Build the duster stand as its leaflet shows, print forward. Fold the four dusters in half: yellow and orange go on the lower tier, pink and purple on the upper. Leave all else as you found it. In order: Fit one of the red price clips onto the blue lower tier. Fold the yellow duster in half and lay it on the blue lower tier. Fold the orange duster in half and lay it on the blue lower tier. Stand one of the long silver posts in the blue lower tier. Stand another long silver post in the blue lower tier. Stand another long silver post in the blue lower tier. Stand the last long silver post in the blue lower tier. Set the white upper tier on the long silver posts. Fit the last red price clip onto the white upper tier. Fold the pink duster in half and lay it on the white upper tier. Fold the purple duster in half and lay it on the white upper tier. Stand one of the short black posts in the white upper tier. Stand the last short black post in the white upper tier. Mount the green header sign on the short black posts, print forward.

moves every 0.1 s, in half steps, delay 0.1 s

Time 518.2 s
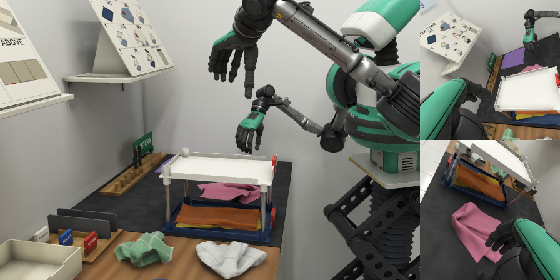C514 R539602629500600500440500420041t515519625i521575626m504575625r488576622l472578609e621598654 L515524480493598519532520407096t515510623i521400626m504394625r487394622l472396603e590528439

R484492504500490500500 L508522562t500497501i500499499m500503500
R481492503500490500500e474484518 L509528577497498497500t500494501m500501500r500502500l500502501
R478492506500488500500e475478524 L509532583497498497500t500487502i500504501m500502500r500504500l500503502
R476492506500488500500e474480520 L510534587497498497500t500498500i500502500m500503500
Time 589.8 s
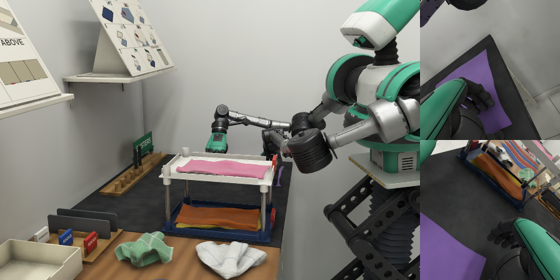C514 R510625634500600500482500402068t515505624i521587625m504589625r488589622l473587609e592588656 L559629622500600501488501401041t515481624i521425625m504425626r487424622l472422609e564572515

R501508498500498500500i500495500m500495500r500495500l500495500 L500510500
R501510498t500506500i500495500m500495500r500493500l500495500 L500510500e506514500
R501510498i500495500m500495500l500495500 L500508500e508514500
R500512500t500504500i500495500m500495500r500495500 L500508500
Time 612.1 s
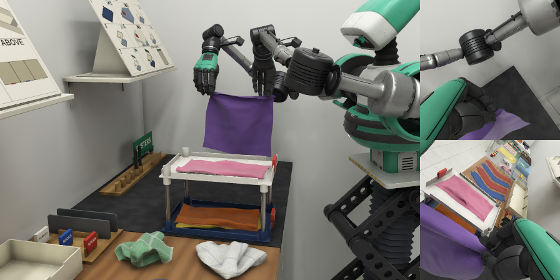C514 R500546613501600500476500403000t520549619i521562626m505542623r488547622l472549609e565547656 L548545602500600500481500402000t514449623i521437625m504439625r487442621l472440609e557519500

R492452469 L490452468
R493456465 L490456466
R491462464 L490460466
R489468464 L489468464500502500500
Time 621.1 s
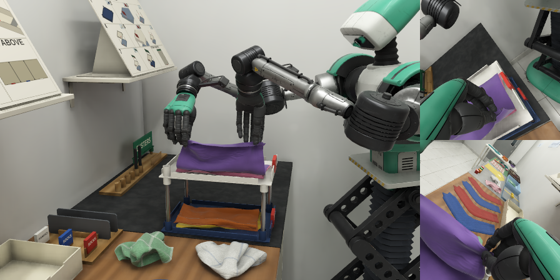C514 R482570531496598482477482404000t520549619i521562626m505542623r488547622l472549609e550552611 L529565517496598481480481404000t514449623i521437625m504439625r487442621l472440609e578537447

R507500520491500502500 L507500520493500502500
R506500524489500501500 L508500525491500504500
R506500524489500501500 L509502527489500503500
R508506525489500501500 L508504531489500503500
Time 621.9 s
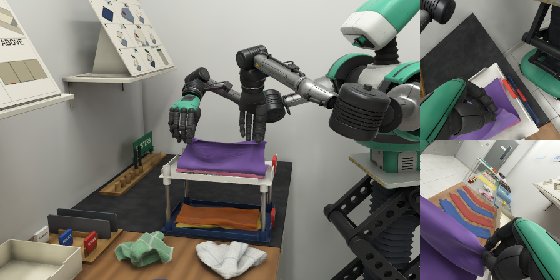C514 R484571540493595469477468408000t520549619i521562626m505542623r488547622l472549609e554562623 L532566527494595468481467407000t514449623i521437625m504439625r487442621l472440609e571534454

R507510520489498501500 L508510525489500503500
R505512520489500501500 L506512522489500503500e486488521
R504510518489500503500 L505510520491500504500
R506510516489500503500 L505512520491500504500
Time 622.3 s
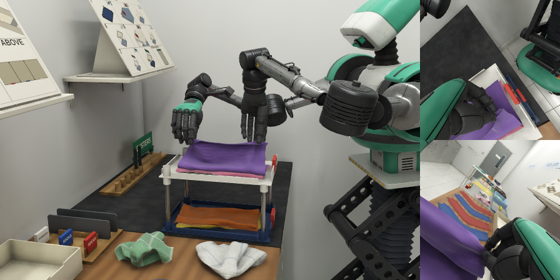C514 R485573545492592462478461411000t520549619i521562626m505542623r488547622l472549609e557566629 L533568532491591460482459410000t514449623i521437625m504439625r487442621l472440609e568533459

R507512514489500503500 L506514518489500501500
R505512514489500501500 L506514518489500501500
R504514516489500501500 L504514516489500503500
R504516516489500501500 L506516516489500503500
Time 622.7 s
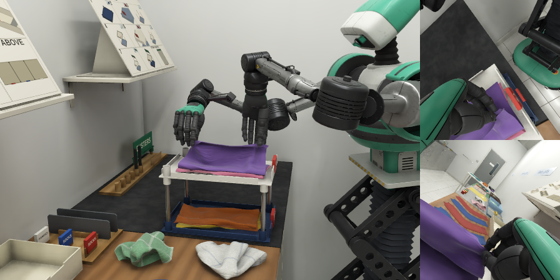C514 R486575548490588454479453414000t520549619i521562626m505542623r488547622l472549609e560571632 L534571536490588454482453414000t514449623i521437625m504438625r487442621l472440609e565532463

R504516516489500503500 L507518519489502503500
R504518516489498503500 L506520518489500503500
R506520516489500503500 L506522518489500503500
R504522516489500501500 L506522518491500502500
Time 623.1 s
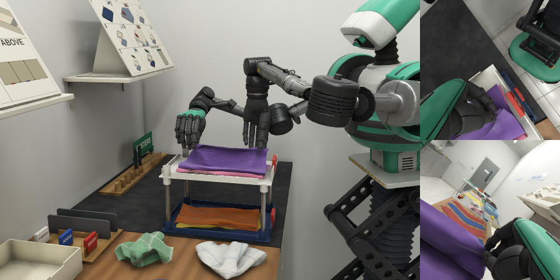C514 R487579551488584448480446418000t520549619i521562626m505542623r488547622l472549609e564576634 L535574539488584447483445418000t514449623i521437625m504438625r487442621l472440609e562531468

R505520514491500502500 L506520516493500502500
R504518509493498502500 L505518512493500502500
R504514507494500500500 L504516509493500502500
R502512507496500501500 L502512507
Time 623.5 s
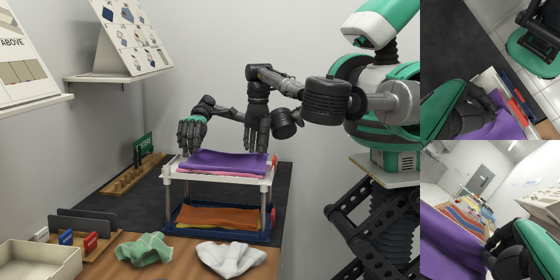C514 R487583553487581442481441422000t520549619i521562626m505542623r488547622l472549609e567580636 L536579542487580442485440421000t514449623i521437625m504438625r487442621l472440609e560532473

R501508504496500501500 L501510504498500499500
L501504502
R502500501
hold
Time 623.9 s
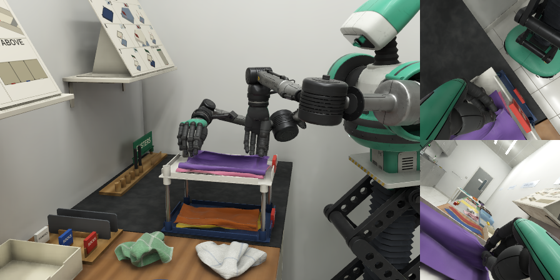C514 R488585554487579440481438424000t520549619i521562626m505542622r488547622l472549609e569582636 L536581543487579440484438423000t514449623i521437625m504438625r487442621l472440609e559533475

hold
R500500500
R500498500502500501500t496500500i500491497m500502501r500501500l500501500 Lt502488495i499508498m500503499r500499500l500499500
R501494498506500500500t496492502i500496498m499511502r499508501l500506500 L500500500504500499500t501502499i500504499m500500499r500496500l500496500
R501494498507500498500t495483504i500502499m499516502r500513501l499515501 L500498500506500500500t501517501i500499500m500497500r500493500l500493500
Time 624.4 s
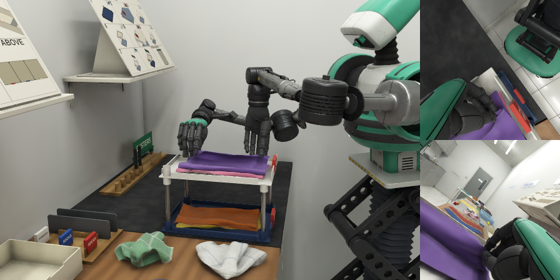C514 R488585554487579440481439423000t520548620i521562626m505542623r488547622l473549609e569582636 L536581543487579440484439423000t514449623i521437625m504438625r487442621l472440609e559533475

R500496500504500499500t495481504i500505500m499518502r500516500l500516500 Lt501521501i500497500m500496501r500493500l500493500
Rt497485503i500507501m500517501l500509500 Lt501521500i500496500m500496501
Rt499493502i500503501m500509501r500507499l501506499 L500500500t500511500
Ri500501500 Lt500504500i500499500
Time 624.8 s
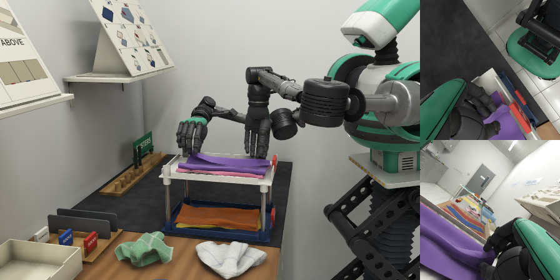C514 R488584554487581443481441421019t515530624i521565625m504562625r487564622l472565610e568580636 L536581543487581442484441421018t515468624i521435625m504435625r487434621l472432609e560533474

hold
Rt500501500l500501500
Rt500501499
hold
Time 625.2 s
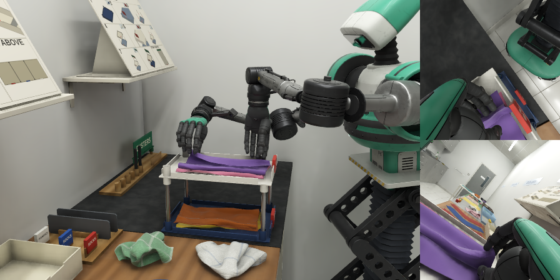C514 R488584554487581443481441421024t515527625i521566625m504566625r487566621l473568609e568580636 L536581543487581442484441421023t515473624i521434625m504434625r487434621l472432609e560533474

hold
hold
R501498498502500499500t500499500l500501500 L500500500502500499500
R501496498507500498500t500498500i500501500m500501500r500501500l500502500 L500498500507500498500t500501500i500499500m500499500r500499500l500499500
R501496498509500498500 L498498499511500497500
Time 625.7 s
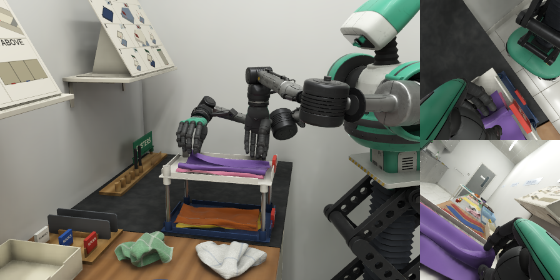C514 R488584554487581443481442421023t515528624i521566625m504566625r487566621l473568609e567580636 L536581543487581443484441421023t515473624i521434625m504434625r487434621l472432609e560533473

R502496499511500497500t500498500i500503500m500503500r500503500l500502500 L497496497513500497500t500502500i500498500m500498500r500498500l500498500
R502494499516500496500i500502500m500502500 L497496497516500496500i500498500
R502492499519500497500t500497500i500503500m500503500r500503500l500503500 L496496499518500496500t500503500i500497500m500497500r500497500l500497500
R503492497522500495500r500502500l500503500 L494496498522500495500
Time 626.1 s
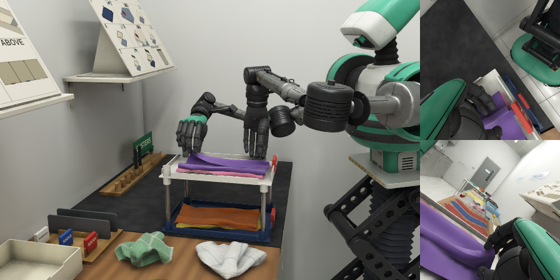C514 R488583554489586450479449416028t515526624i521568625m504569625r487569621l473571609e565577636 L535580543489586450483449416027t515474624i521432625m504432625r487432621l472430609e561535470

R503492495524502494500t500497500i500502500m500502500r500502500l500503500 L493496496526500495500t500503500i500497500m500497500r500497500l500497500e517512467
R503492495526502495500t500497500i500503500m500503500r500503500l500503500 L493496496529500493500t500503500l500497500
R503494495526500495500 L493496496529500493500t500503500i500497500m500497500r500497500
R505496495526500495500t500497500i500502500m500503500r500502500l500502500 L493498496527500493500l500498500
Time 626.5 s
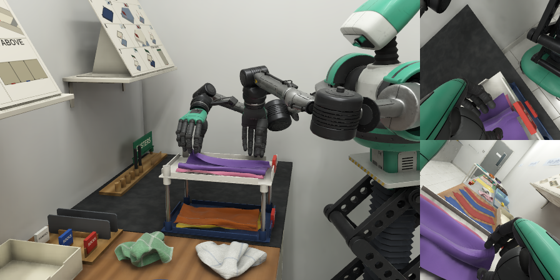C514 R489582554492594465477465409034t515522624i521571625m504571626r487572621l472574609e561571636 L534580543492594466481465408033t515477624i521429625m504429625r487429621l472426609e565538463

R506496493527500493500i500502500r500502500l500502500 L491498495527500493500t500502500i500498500m500498500r500498500l500498500
R505496491527500493500 L489500495527500493500
R505496489526500495500t500498500i500502500m500501500r500502500l500502500 L489500493526498495500t500502500i500498500m500498500r500498500l500498500
R506496487526500495500 L490502491528498495500
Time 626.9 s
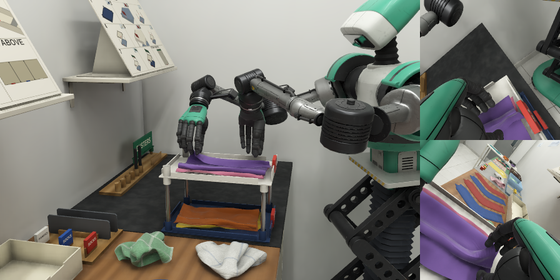C514 R490582553497599484477484404039t515520624i521574625m504574626r487575622l472577609e557564632 L532580543497599485480485403038t515480624i521427625m504427625r487426621l472424609e569543458

R506498487526500495500m500502500 L488502491529500493500t500502500i500498500m500498500r500498500l501498500
R506498485526500495500i500501500r500501500l500501500 L488504491527500493500
R506498487526502495500t500499500 L488504491526500495500t500502500
R507500489524500496500 L492506492524500494500l500499500
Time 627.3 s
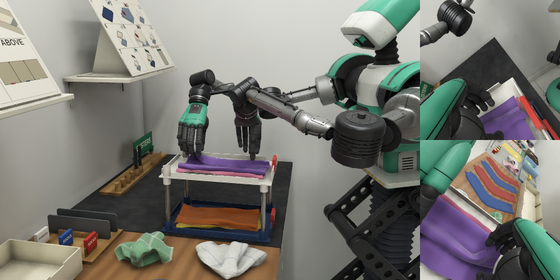C514 R491582551501600503477503403042t515518624i521575625m504576626r487576622l472578609e553558626 L530580542501600505480505402042t515481624i521424625m504424625r487424621l473422609e573549454

R507506489522500495500 L493508494522500495500
R506514493518500496500 L495516495518500496500
R505518495513500497500 L497522497514500495500
R503520495511500499500 L496520499511500497500
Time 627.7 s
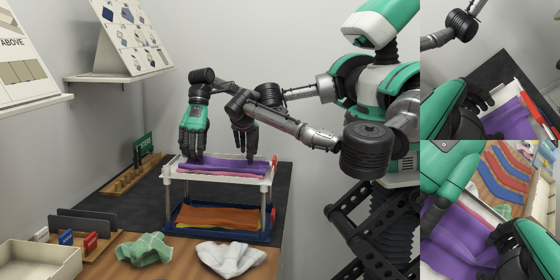C514 R493583550504598518477519405043t514518624i521576625m504576626r487576622l472578609e551554619 L529582541504598520480521404043t514483624i521424625m504424625r487424621l473421609e576554451

R503516497507500498500 L496514499509500498500e505506495
R502508499504500499500
hold
hold
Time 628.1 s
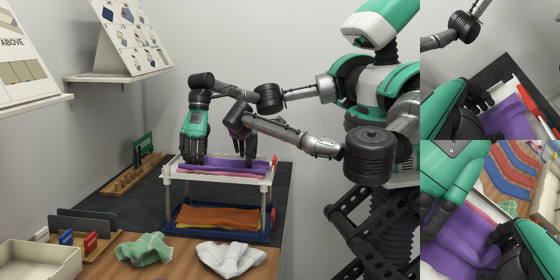C514 R493587549506597524477525406043t514518624i521576625m504576626r487576622l472578609e551554617 L528586541506596526480527406043t514483624i521424625m504424625r487424621l473421609e578556450

hold
R501500502 L501500502
R501500504 L502502507
R502500509 L504502509
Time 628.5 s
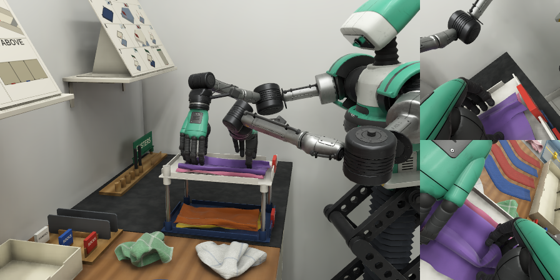C514 R493586549505597524477525406043t514518624i521576625m504576626r487576622l472578609e551554617 L528586541506596526480527406043t514483624i521424625m504424625r487424621l473421609e578556450

R503500513 L505500514
R504502516 L504500516
R506500518 L506500518
R506500518e503498521 L505500520
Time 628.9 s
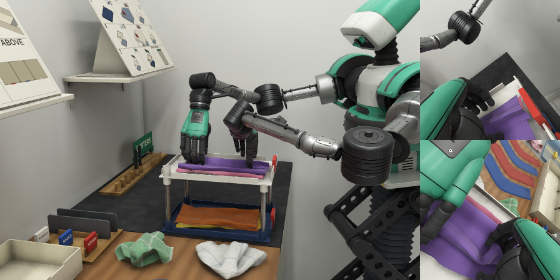C514 R494587552505597524477525406043t514518624i521576625m504576626r487576622l472578609e551555620 L529586544506596526480527406043t514483624i521424625m504424625r487424621l473421609e577556451

R505500520 L505500520
R505500520 L505498520
R506500518 L505498520
R504498516 L506498518
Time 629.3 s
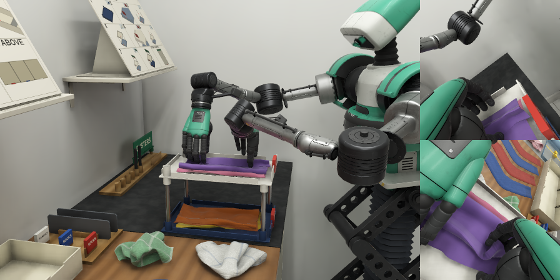C514 R495587556505597524477525406043t514518624i521576625m504576626r487576622l472578609e552555624 L530586548506596526480527406043t514483624i521424625m504424625r487424621l473421609e575557453

R503498513 L505500514
R501500511 L502500509
R502500507 L502500507
L501500504
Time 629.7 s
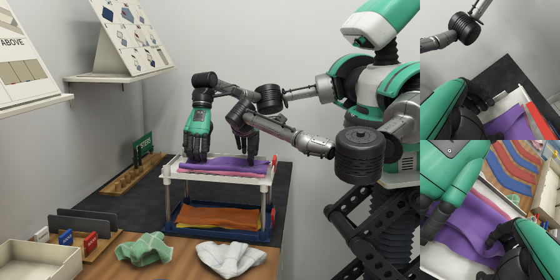C514 R495587559505597524477525406043t514518624i521576625m504576626r487576622l472578609e552556626 L530586551506596526480527406044t514483624i521424625m504424625r487424621l473421609e574557454

hold
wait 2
R500496500
R498494501
R498490501
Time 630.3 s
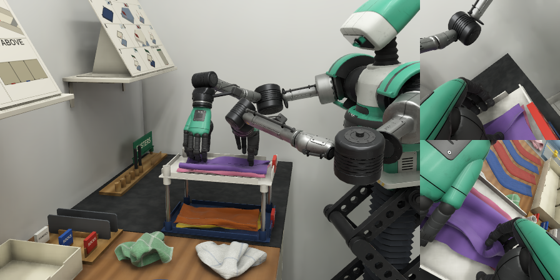C514 R495586559505597524477525406043t514518624i521576625m504576626r487576622l472578609e553556627 L530586551506596526480527406044t514483624i521424625m504424625r487424621l473421609e574557455

R498490501
R495490505
R494494509
R494496515
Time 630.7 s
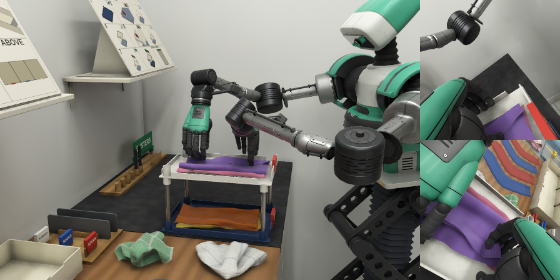C514 R494585560505597524477524406043t514518624i521576625m504576626r487576622l472578609e552555626 L530586551506596526480527406044t514483624i521424625m504424625r487424621l473421609e574557455

R497498520
R499498518
R502500517
R504500516
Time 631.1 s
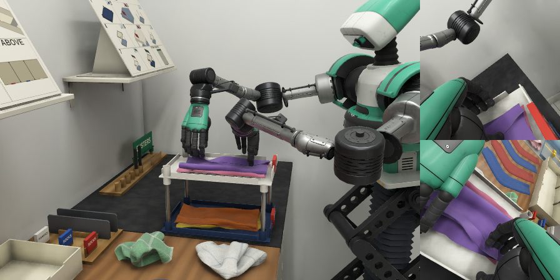C514 R494584563505597524477525406043t514518624i521576625m504576626r487576622l472578609e553554628 L530586551506596526480527406044t514483624i521424625m504424625r487424621l473421609e574557455

R504502516
R502502515
R503502513
R502502509
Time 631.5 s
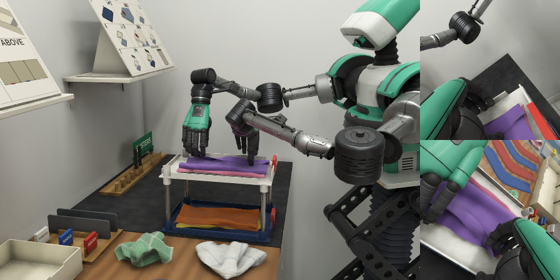C514 R494585566505597524477525406043t514518624i521576625m504576626r487576622l472578609e553555631 L530586551506596526480527406044t514483624i521424625m504424625r487424621l473421609e574557455

R503502505
hold
hold
hold
R498500499 L500494500
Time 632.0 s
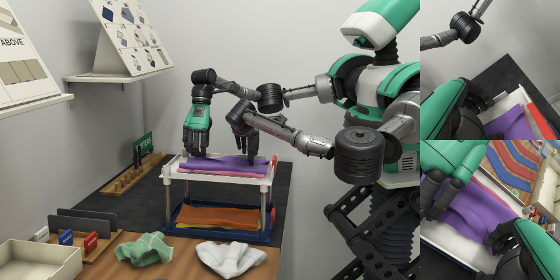C514 R495585567505597524477525406043t514518624i521576625m504576626r487576622l472578609e554556632 L530586551506596526480527406044t514483624i521424625m504424625r487424621l473421609e574557455

R494500498 L501490498
R493500496 L501486496
R493500494 L500484494
R492500492 L498480491
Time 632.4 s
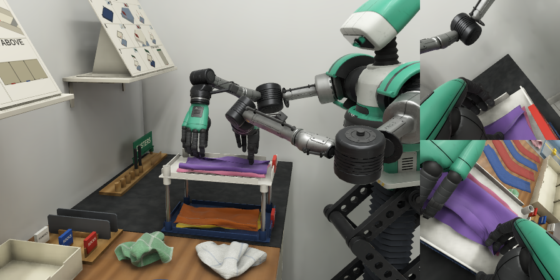C514 R493585567505597524477525406043t514518624i521576625m504576626r487576622l472578609e554555631 L530584551506596526480527406043t514483624i521424625m504424625r487424621l473421609e574557454

R492500490 L497478489
R495504488 L494476482
R497508487 L494478476
R505506489 L494478469
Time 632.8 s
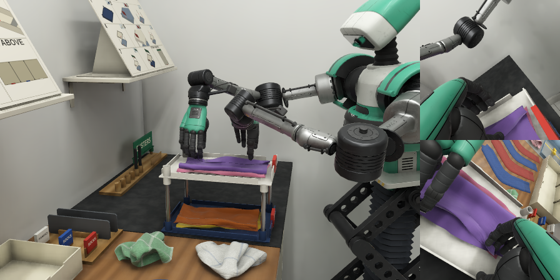C514 R492586565505597524477525406043t514518624i521576625m504576626r487576622l472578609e553555629 L530580548506596526480527406043t514483624i521424625m504424625r487424621l473421609e574555453

R512502493 L492480467e510486486
R520500495 L492482467e510486486
R524500494 L494484469e510488486
R524502494 L496486468
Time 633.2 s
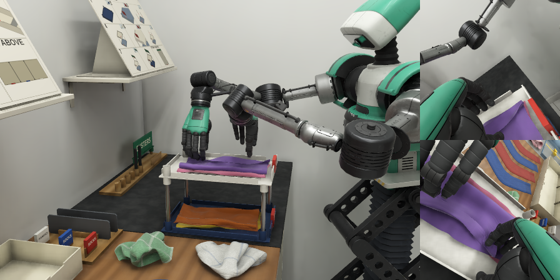C514 R495587563505597524477525406043t514518624i521576625m504576626r487576622l472578609e553556629 L528576541506596526481527406043t514483624i521424625m504424625r487424621l473421609e576553451

R522500494 L497486466
R520498493 L499486467
R520498493 L501488467
R520500495 L503490466
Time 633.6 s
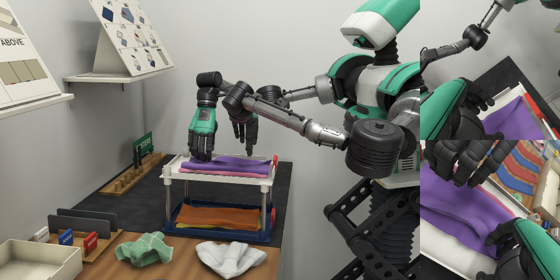C514 R499587561505597524477525406043t514518624i521576625m504576626r487576622l472578609e554557631 L528573534506596526481527406043t514483624i521424625m504424625r487424621l473421609e579551448

R520500495 L503490466
R518500494 L502490468
R516500494 L503494472
R513500497 L503496474
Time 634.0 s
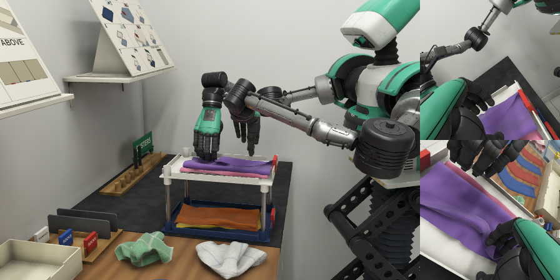C514 R503587560505597524477525406043t514518624i521576625m504576626r487576622l472578609e555559632 L528571527506596526480527406043t514483624i521424625m504424625r487424621l473421609e582551445

R511498497 L503496480
R507498498 L502496484
R505500497 L503498490
L502500494
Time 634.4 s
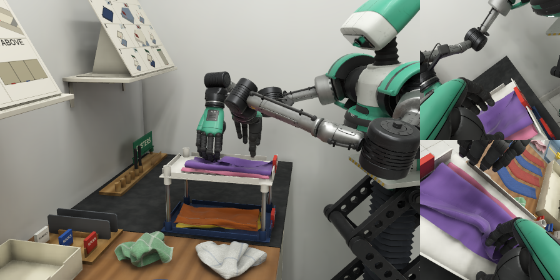C514 R505587560505597524477525406043t514518624i521576625m504576626r487576622l472578609e555559633 L529571523506596526480527406043t514483624i521424625m504424625r487424621l473421609e584550443

L501500498
hold
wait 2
R498498501
R495500503
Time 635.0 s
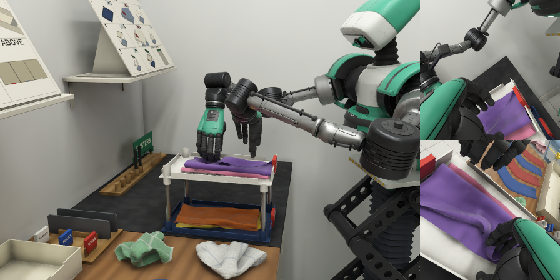C514 R505587560505597524477525406043t514518624i521576625m504576626r487576622l472578609e555559633 L529571523506596526480527406043t514483624i521424625m504424625r487424621l473421609e584550443

R491500504
R486500505
R482498506
R480498507
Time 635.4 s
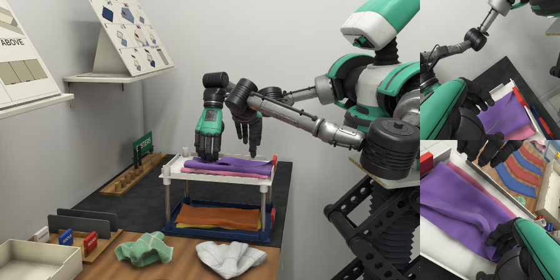C514 R503587560506597524477525406043t514518624i521576625m504576626r487576622l472578609e555559632 L529571523506596526480527406043t514483624i521424625m504424625r487424621l473421609e584550443

R477500508
R477500508
R478500506
R478498506
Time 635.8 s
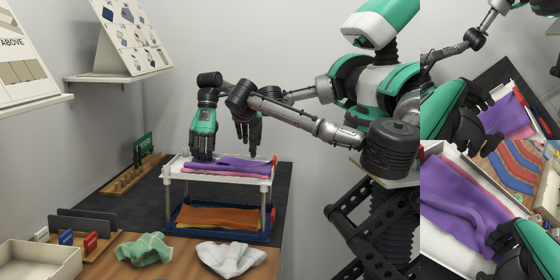C514 R499587562506597524477525406043t514518624i521576625m504576626r487576622l472578609e554558631 L529571523506596526480527406043t514483624i521424625m504424625r487424621l473421609e584550443

R478498506
R478498506
R480500505
R484500504
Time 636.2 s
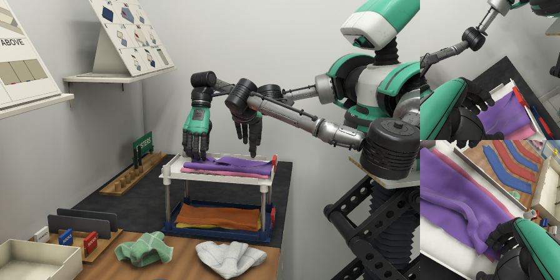C514 R494587563506597524477525406043t514518624i521576625m504576626r487576622l472578609e553556628 L529571523506596526480527406043t514483624i521424625m504424625r487424621l473421609e584550443

R488500505
R491498504
hold
hold
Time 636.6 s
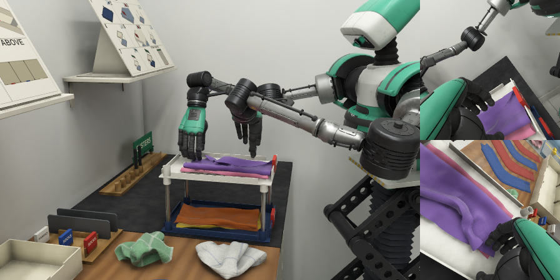C514 R491587564505597524477525406043t514518624i521576625m504576626r487576622l472578609e553555627 L529571523506596526480527406043t514483624i521424625m504424625r487424621l473421609e584550443

hold
R500494500 L503498505
R500486500 L504498509498502499500t501499500l500501500
R502478501 L504500516496502499500
R502476501m500499500 L506500518495504497500r500501500
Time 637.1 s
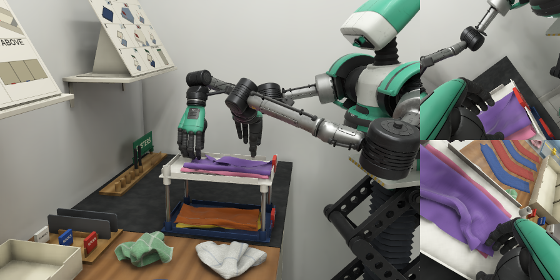C514 R491586564505597524477525406043t514518624i521576625m504576626r487576622l472578609e552555627 L529570524506596526480527406043t515483624i521424625m504424625r487424621l473421609e584550443

R500482500496504499500 L508500523493504496500t500495500i500502500m500501500
R500492500494508498500r500499500l500499500 L511502528491504495500t500498500m500502500l500501500e479490515
R502498501492510498500t501505500i500497500m500498500e504502516 L514504535491506495500t500496500i500502500
R504498501490512497500t501502500i500498500r500498500l500498500 L513504537489508495500t500501500r500502500l500502500
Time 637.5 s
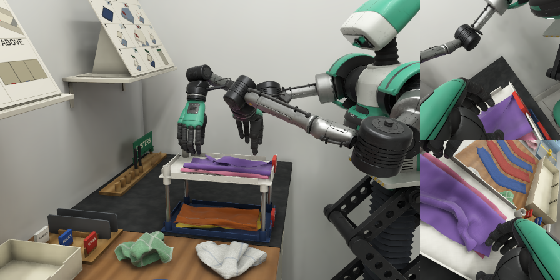C514 R491582564506597522475523406043t514518624i521576625m504575626r487576622l472578609e552554627 L531571528510597521478522405039t515479624i521426625m504425625r487425621l473422609e580549446

R506496502488514497500t501503500i500498500 L515506537489508495500t500496500i500502500m500501500
R507498498488514497500t501508499i499495499m500496499r500498500l500498500 L515506537489508495500t500501500i500499500l500502500
R509498496488514499500t500501500i500499500m500499500 L515508535489506495500t500496500i500502500m500501500
R509498496490514499500t500506499i500496499m500497499r500498500l500498500 L514508533489506495500t500501500i500501500m500502500r500501500l500502500
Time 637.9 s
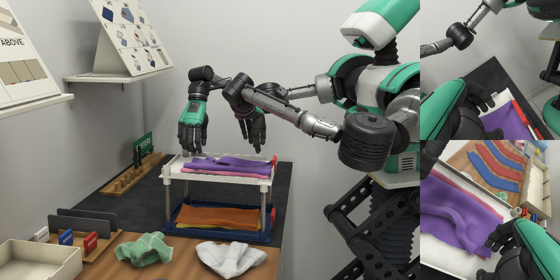C514 R492582563510599514466516407035t515522624i521572625m504573625r487574622l472576609e553555631 L534572535514598512474516405036t515478624i521427625m504427625r487426621l473424609e575549451

R511500497490514497500t499497500i500501500m500500501 L515510531489506495500t500496500i500502500m500501500l500501500
R514498495488514497500m501500500r500498500l500498500 L515512531489506495500t499500500m500502500r500502500l500501500
R514500493490512497500t500501500i500499500m500499500 L513516528490504499500t500495499i500502500l500501500
R512500495492512500500t500500501i500500501 L514518524489500501500t500501500i500501500
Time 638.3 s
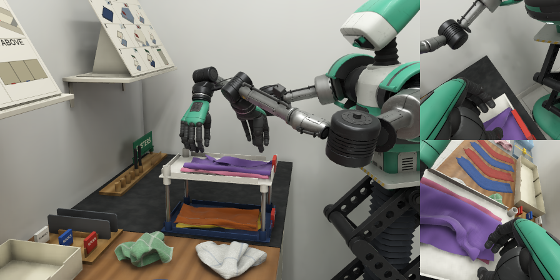C514 R494582562513599505457510410033t515523624i521571625m504571626r487572621l472574609e555558634 L537574542519598504470509405032t515476624i521429625m504428625r487428621l472426609e570548457

R511500497492510498500t500502500r500499500 L514518518491500502500t500497500i500501500r500501500l500501500
R509500496494508498500t500507499i500497500m500497500l500499500 L510516515493500502500t500502500i500499500l500501500
R507498496496506499500t500499500i500499500m500499500 L507512512495500503500t500501500i500501500m500501500
R505500497t500498501 L504508507e497494503
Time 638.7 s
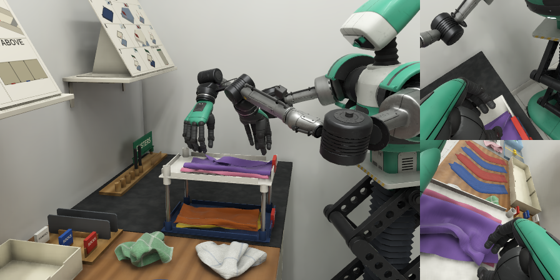C514 R497582561514599499451506413029t515526624i521570626m504570625r487571621l472573609e557561637 L539578546518598497470503405030t515474624i521430625m504429625r487429621l472427609e568549459

R504500499498502499500m500501500 L503504503i500501500
Rm500501500 L502502501500500500500
hold
hold
